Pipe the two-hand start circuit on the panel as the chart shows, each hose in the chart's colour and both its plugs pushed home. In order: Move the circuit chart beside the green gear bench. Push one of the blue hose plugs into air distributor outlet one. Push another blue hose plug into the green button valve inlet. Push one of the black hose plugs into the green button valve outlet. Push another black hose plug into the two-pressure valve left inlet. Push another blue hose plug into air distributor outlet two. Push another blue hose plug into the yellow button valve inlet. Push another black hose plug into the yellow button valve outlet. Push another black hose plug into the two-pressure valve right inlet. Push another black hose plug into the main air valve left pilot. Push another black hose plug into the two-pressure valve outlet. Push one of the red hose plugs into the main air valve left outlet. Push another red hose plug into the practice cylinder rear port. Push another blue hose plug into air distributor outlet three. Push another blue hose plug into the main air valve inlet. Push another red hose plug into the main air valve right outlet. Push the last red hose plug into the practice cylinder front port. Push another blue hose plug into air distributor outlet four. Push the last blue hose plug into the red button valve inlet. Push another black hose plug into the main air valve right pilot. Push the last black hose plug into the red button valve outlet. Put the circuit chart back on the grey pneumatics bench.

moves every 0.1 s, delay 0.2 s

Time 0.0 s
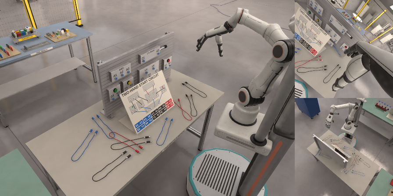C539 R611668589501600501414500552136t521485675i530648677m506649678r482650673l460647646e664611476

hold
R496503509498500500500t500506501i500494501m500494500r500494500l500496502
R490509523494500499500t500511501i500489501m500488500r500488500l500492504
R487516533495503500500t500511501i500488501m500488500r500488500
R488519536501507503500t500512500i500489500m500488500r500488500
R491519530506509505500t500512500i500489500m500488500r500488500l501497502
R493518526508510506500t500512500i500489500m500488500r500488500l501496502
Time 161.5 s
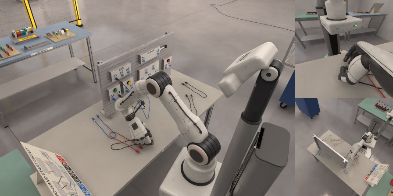C539 R514770476553584511521499402010t524544655i525590657m509562605r486557594l470556585e517643452

R500508499
R491504498
R484501496
R481500495
R483500495
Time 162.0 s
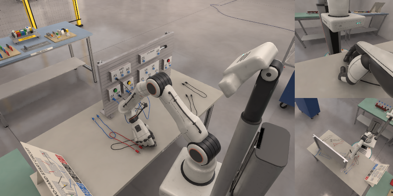C539 R514775476553584511521500402010t524544655i525590657m509562605r486557594l470556585e515646452

R485500496
R488499497
R494501498
R499502499
R501502500
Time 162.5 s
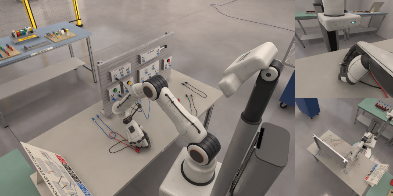C539 R505775474553584511521500402010t524544655i525590657m509562605r486557594l470556585e512648451

hold
hold
Ri500499500l501500500
hold
hold
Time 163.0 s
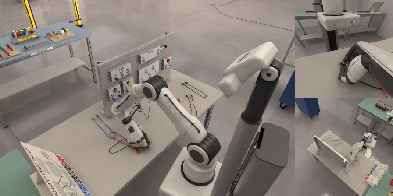C539 R505775474553584511521500402010t524544654i525590657m509562605r486557594l470556585e512648451

R499500499
R498500499t500503500i500496500
Rt499504500i500495500
Ri500495500
Rt500503500i501495500
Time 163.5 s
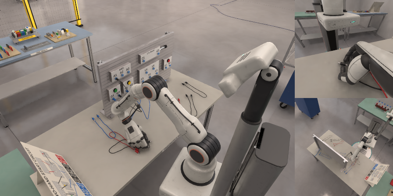C539 R504775474553584511521500402008t525546655i525587657m509562605r486557594l470556585e511648451

Rt500503500i501495500
Ri501495500
Rt499503500i500495500
Rt499503500i500495500
Rt500502499i500497498
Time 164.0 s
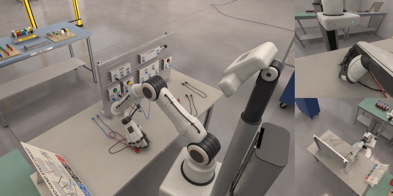C539 R504775474553584511521500402000t525550655i526581657m509562605r486557594l470556585e511648451

Rt500506497i501493496m500500496r500501497l500500497
Rt501510495i502489494r500500496l501500496
Rt501510496m500500495r500500496
R501499499t500507498i501493497m500500495r500500496l501501496
R501495499t500505498i501495498r500501496
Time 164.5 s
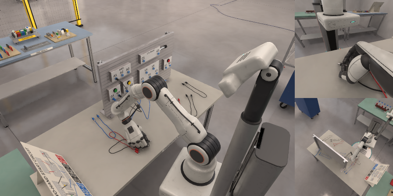C539 R504775474553584511521500402000t525551654i526578656m509562602r486557591l470556582e511648451

R501490500m500500496r500501496l501501497
R500483500m500500496r500501496l500501497
R501481500m500500496r500501496l500501497
R501488500m500500496r500501496l500501497
Rt501507498i501494497m500500496r500501496l500501497
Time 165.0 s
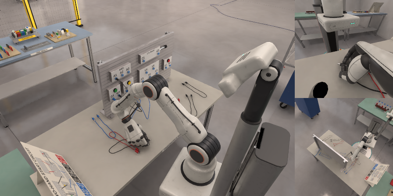C539 R504770474553584512522500402000t524551655i526578657m509562595r486558585l470558577e513644449

Rt501507497i501493496m500501496l500501497
Rt501505498i501495497r499502498
R500495498500499500500m500502498
R497484494499494503500r499502499
R494473488498488507500
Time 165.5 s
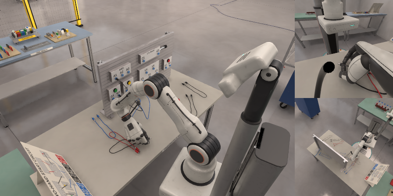C539 R504768474553584511521500402000t524551655i526578657m509563590r486559580l469559573e513644449

R491466482497483509500t501506497i501494497
R489464478497481510500t501507497i501493497
R487464477497480511500t500508496i501492496
R487466477497479511500t501509496i502491495
R487466478496479511500t501510496i502490495
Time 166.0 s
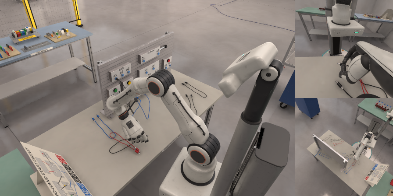C539 R499753466535591520547501412000t525551655i526578657m509564589r485561579l469559572e521627433

R488467479497480511500t501511495i502489494
R489467482497480512500
R490467483497481513500
R492466487497482514500
R495464494498483515500
